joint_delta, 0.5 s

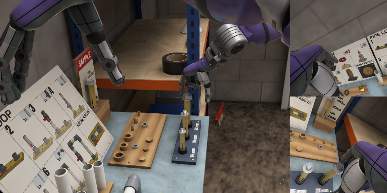R joints 88 114 -82 121 -127 52 -109, 334 -542 125, 0 0 -100, 72 -69 0, 51, tips 15 2 124, 15 93 125, 7 44 74, -10 40 66. L joints 141 11 -78 63 -104 94 -130, 603 3 448, 0 0 -100, -100 0 0, 96, tips 15 12 123, 21 -106 124, 4 -106 125, -13 -107 122. Torso joints 435. Base. Camera 527 356 597, -4 -89 -45, -99 8 -7

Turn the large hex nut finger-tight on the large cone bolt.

R496523491508501481495499i500496501m500500500r500500499 L500501500501500500500500
